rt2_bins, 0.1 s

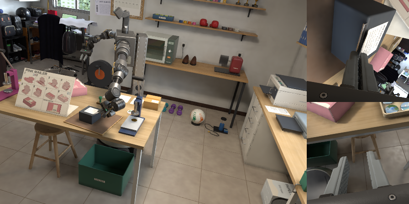R 462 -243 179, 28 76 -59, 95 -32 3, 29. L 219 755 101, 57 -58 -57, 51 -29 81, 3. Base. Camera 150 2259 914, -18 -89 -42, -98 14 13

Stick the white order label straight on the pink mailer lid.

0 128 128 128 128 128 128 187 128 128 128 128 128 128 247 128 128 128
